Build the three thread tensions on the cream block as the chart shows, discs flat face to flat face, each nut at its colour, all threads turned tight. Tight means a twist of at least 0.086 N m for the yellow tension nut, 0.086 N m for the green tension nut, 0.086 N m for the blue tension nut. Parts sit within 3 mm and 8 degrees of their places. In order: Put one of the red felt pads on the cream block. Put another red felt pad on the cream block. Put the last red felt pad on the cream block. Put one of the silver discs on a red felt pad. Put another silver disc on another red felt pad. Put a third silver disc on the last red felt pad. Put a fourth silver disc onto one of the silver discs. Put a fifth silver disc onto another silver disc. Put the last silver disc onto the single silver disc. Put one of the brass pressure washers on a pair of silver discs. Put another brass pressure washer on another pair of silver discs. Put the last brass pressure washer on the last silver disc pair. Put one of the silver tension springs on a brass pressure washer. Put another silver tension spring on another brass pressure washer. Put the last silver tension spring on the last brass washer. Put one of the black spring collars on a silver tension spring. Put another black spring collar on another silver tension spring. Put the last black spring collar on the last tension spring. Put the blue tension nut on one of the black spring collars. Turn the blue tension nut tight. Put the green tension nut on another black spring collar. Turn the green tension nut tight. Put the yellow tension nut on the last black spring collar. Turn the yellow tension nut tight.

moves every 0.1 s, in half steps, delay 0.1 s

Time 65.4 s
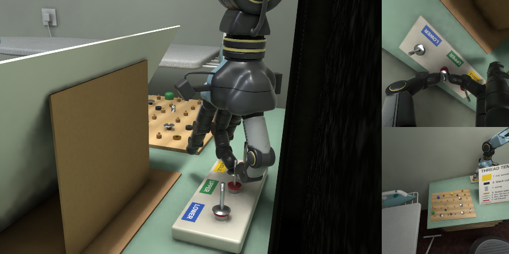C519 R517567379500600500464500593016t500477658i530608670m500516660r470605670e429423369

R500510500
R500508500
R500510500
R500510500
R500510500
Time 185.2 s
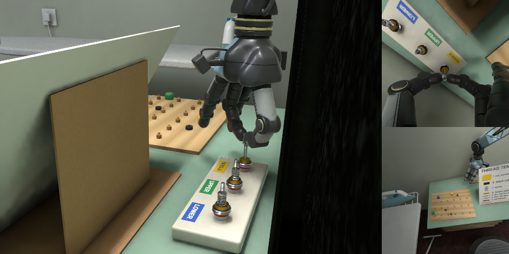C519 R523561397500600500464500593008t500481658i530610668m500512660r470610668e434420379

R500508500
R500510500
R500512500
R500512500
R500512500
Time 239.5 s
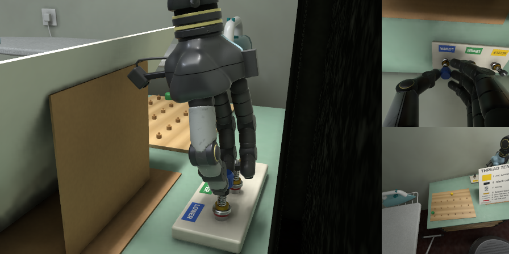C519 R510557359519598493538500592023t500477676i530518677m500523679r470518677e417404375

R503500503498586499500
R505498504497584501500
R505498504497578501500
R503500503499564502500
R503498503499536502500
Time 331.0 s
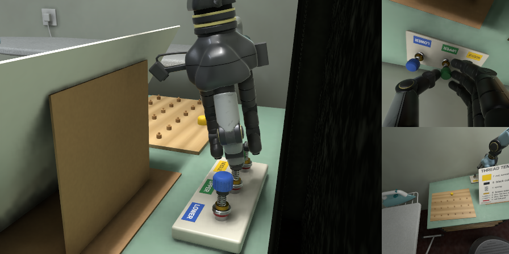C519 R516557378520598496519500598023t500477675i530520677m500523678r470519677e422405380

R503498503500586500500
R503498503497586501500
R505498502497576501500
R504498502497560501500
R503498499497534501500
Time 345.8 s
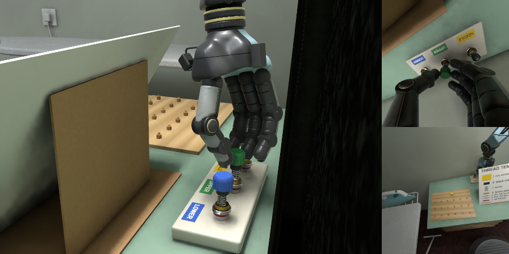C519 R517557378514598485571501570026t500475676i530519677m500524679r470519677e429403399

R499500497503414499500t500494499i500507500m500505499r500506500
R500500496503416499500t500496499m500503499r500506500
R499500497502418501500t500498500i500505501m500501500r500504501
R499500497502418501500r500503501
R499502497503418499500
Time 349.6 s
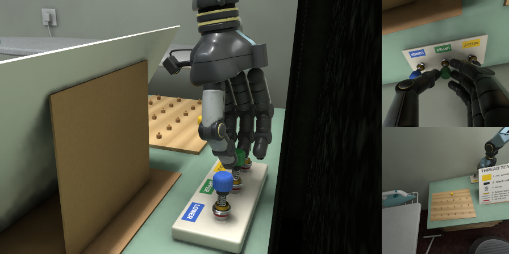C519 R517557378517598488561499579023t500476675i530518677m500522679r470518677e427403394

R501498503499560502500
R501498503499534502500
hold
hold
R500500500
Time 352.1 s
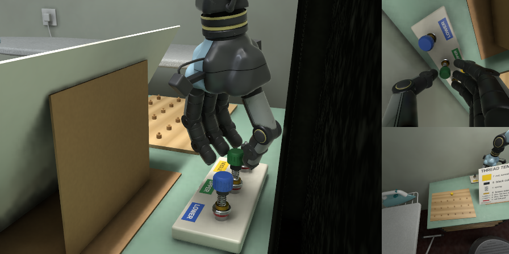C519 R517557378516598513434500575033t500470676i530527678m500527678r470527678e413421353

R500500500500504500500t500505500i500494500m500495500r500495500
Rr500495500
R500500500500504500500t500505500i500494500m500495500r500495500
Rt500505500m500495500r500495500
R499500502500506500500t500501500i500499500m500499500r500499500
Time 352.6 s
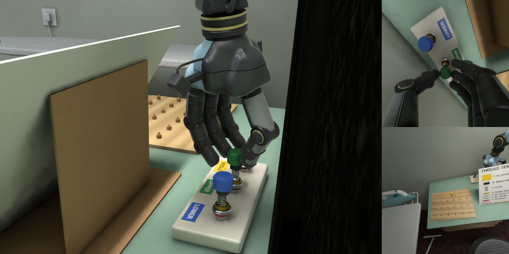C519 R517557378516598513436500577024t500475676i530521678m500523678r470521678e413420353

R499500502500524500500t500504498i500499499m500498499r500499499
R499500502500544500500t500505498i500499499
R499500502500562500500t500507498i500497499m500496499r500498499
R498500504500574500500
R498498504500578500500t500505499
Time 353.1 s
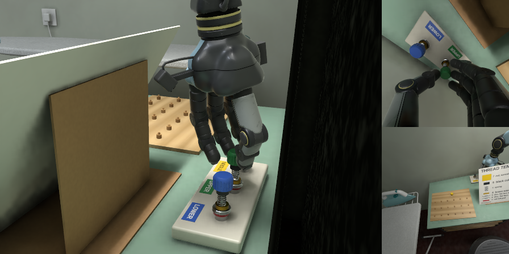C519 R517557378519598507468500595023t500477676i530518677m500523678r470519677e416415361

R498498505498580499500m500495499
R500500504498582499500
R500500504500584500500t500505498r500499500
R500500504499584502500
R500498504497586501500
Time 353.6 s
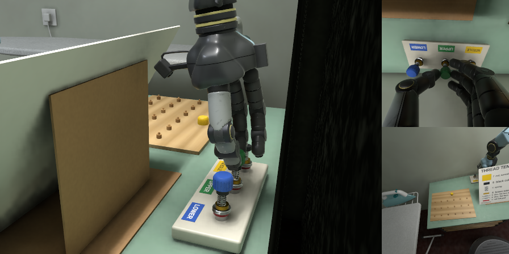C519 R517557378519598493541499591022t500477676i530517677m500523679r470518677e424404384

R502500505497586501500m500494498
R503498503498576499500
R502500501500560500500
R501498503499534502500
hold
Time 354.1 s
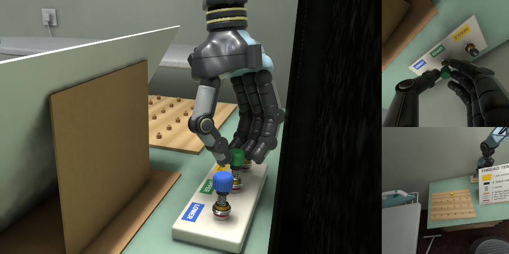C519 R517557378510598483588499547022t500477675i530517677m500523678r470517677e432404404

hold
Rt500505499m500495499
R500500500t500502499m500498499
R500500500500494500500t500500499m500501500
R500500500500478500500t500499500i500501500r500501500
R498500499500456500500m500501500
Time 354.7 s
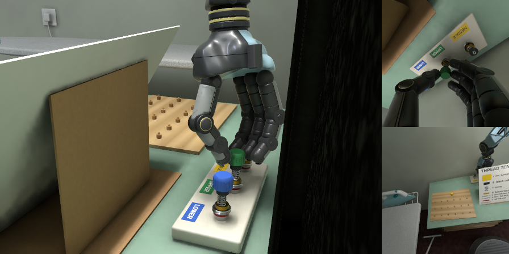C519 R517557378509598482588500547024t500476676i530517677m500523678r470517677e433404405

R498500499500434500500t500499500i500502500m500501500r500502500
R497500497500420500500t500499500i500503500m500502500r500503500
R497500497500414500500t500495500i500506500m500505500r500506500
R499500497503414499500t500495500i500508501m500504500r500507501
R499500497503416499500t500497500m500502500r500506501
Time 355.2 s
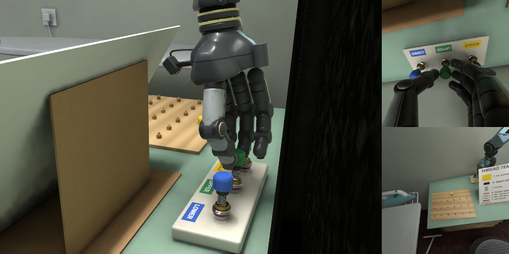C519 R517557378518598490546501589029t500473676i530520677m500526678r470521677e426403391

R498500495502418501500e459534390
R499500497502418501500i500502500
R500500496503418499500r500501500
R502500496503420499500i500501500r500501500
R501500498502428501500
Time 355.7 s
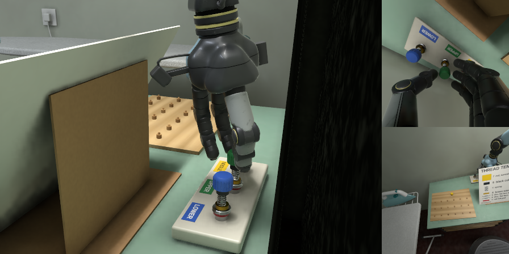C519 R517557378520598505471500596034t500470676i530527678m500528679r470527678e417412364

R501502498502442501500
R501502498502466501500
hold
R501500503
hold
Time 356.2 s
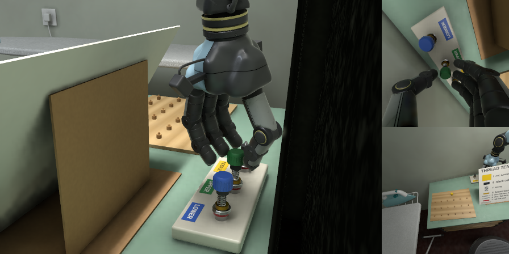C519 R517557378515598514434499575034t500470676i530527678m500528679r470527678e413422352

Rt500502500i500498500m500497500r500498500
R500500500500502500500t500505500i500495500m500494500r500495500
R499500502m500494500
R499500502500504500500t500505500i500495500m500494500r500495500
Rt500505500i500495500m500495499r500495500
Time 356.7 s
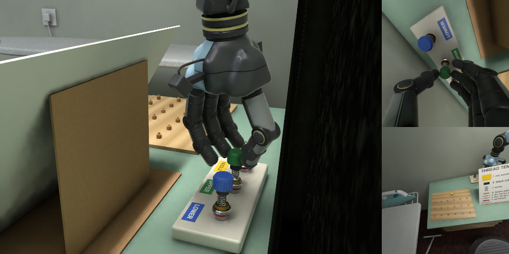C519 R517557378515598514435499576025t500474676i530523678m500522679r470523678e413421352

R500500500500504500500t500502499i500499500m500498499r500500499
R500500500500508500500t500504498i500500499m500497498r500500499
R499500502499524497500t500505498i500500499
R499498502499544497500t500506498i500499499m500495499r500498500
R498498504500564500500
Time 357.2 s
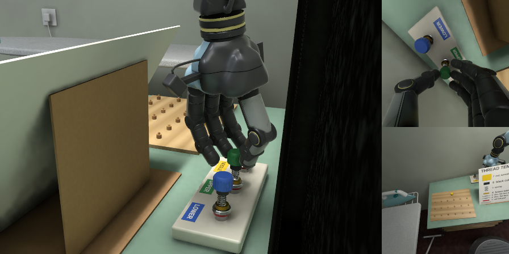C519 R517557378518598511446500584023t500475675i530520677m500522678r470521677e414419355

R498498504500576500500t500505499r500499500
R498498504500580500500
R500498504500580500500
R501498503499582502500i500499500
R501498503497584501500
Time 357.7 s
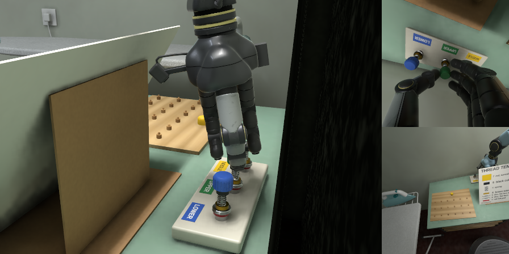C519 R517557378521598498513499599023t500476676i530520677m500522679r470520677e420407374

R501500503497584501500r500499500
R501498503498586499500m500494498
R501498503498584499500
R502498501497576501500
R502500501499558502500
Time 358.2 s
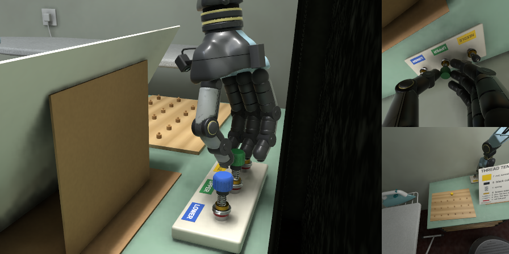C519 R517557378515598485574499568023t500476676i530519677m500522679r470519677e429403398

R502500501499532502500
R500498500
hold
hold
hold
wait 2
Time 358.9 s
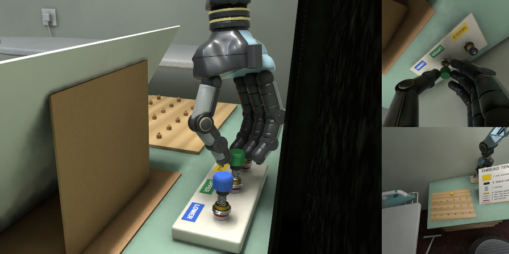C519 R517557378509598482589500545023t500476676i530519677m500522679r470519677e433404405

hold
R498498499500498500500t500503499m500496499
R498498499500494500500t500501500m500499500
R498498499500478500500t500499500m500501500
R498498499500456500500i500501500r500501500
R499500497500434500500t500499500i500502500m500501500r500502500
R499500497500420500500t500498500
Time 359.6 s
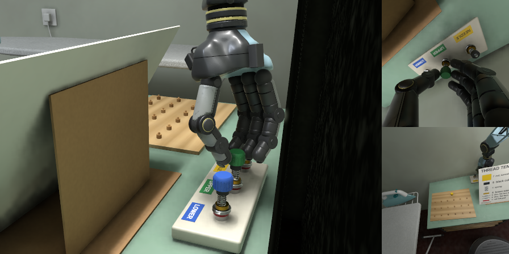C519 R517557378512598483580500560025t500475676i530519677m500524679r470519677e431403402

R497500497500414500500t500496500i500504500m500503500r500504500
R497500497503414499500t500496500i500504500m500504500r500504500
R499500497503416499500i500505501r500505501
R499500497502416501500i500504501m500502499r500504501
R501500498502418501500i500503501r500503501
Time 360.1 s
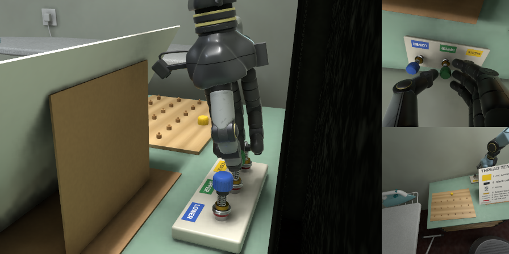C519 R517557378520598496517501599033t500471676i530524677m500527679r470524677e422405380

R501502498502418501500m500500499r500502500
R502500496503420499500e466558404
R501500498503428499500i500501500r500501500
R500500496503442499500
R500502500500466500500
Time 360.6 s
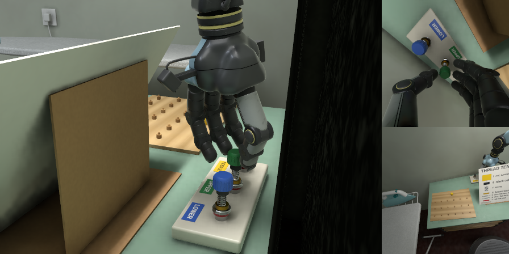C519 R517557378517598511446500584034t500470676i530527678m500528678r470527678e414418356

hold
R501500503
hold
hold
hold
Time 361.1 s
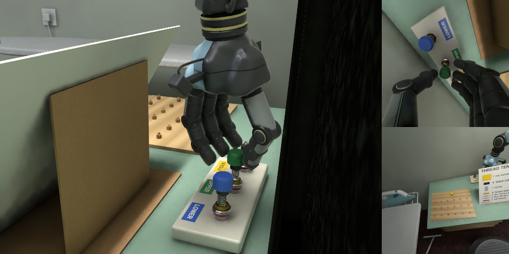C519 R517557378516598513434500575034t500470676i530527678m500528678r470527678e413421352

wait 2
R501500503t500503500i500498500m500498500r500498500
R501500503500502500500t500506500i500495500m500495500r500495500
R500500500500504500500
R500500500500504500500t500506500i500495500m500495500r500495500
R500500500500504500500t500500499i500495500m500495500r500495500
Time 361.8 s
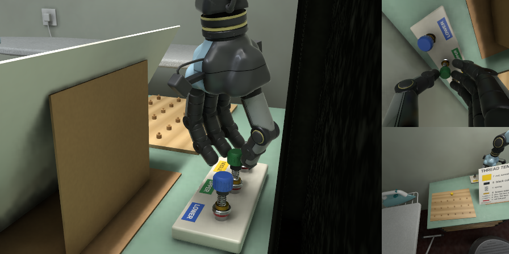C519 R517557378516598513436500577025t500475676i530523678m500523678r470523678e413421353

R499500502500506500500t500502499i500500499m500500499r500500499
R499500502500522500500t500505498i500500499m500499499r500500499
R499500502500542500500t500508498i500500499m500499499r500500499
R497498501500562500500t500507498i500499500m500498500r500499500
R497498503500574500500
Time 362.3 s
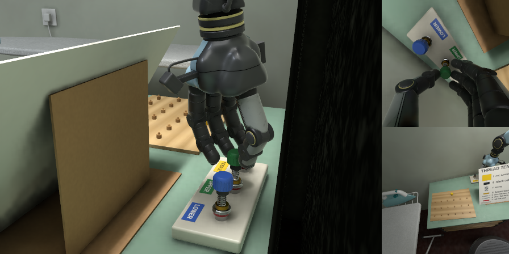C519 R517557378518598509455500589023t500476676i530521677m500523678r470520677e415417357

R498498505500580500500m500497499
R498498505500582500500
R500498504498582499500
R500498504498582499500
R500498504497584501500m500496499
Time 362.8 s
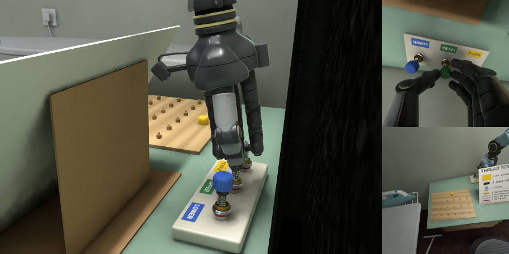C519 R517557378520598495526499597023t500477676i530520677m500523678r470520677e422406379

R500498504499588502500
R502498505500586500500
R503498503498576499500
R503498503497560501500
R501498503499534502500
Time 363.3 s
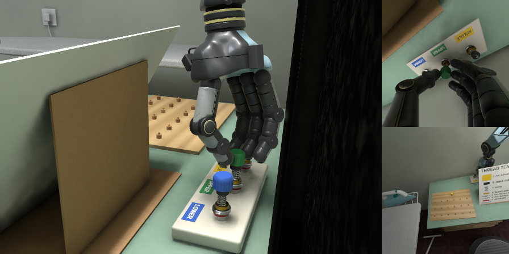C519 R517557378513598484581499558023t500477676i530520677m500523678r470520677e431404401

hold
R500498500500502500500
hold
Rt500504499m500497499
Rt500501500m500499500
R499500502498492499500t500499500m500501500
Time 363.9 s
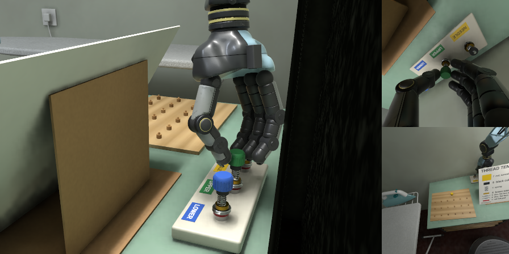C519 R517557378509598482589500545023t500477676i530520677m500523678r470520677e432404405

R499500502500474500500i500501500r500501500
R500500500500454500500t500499500i500502500m500501500r500502500
R499500497500434500500m500502500
R496500498500418500500t500497499i500504500m500504500r500504500
R497498497500412500500t500496499i500504500r500504500
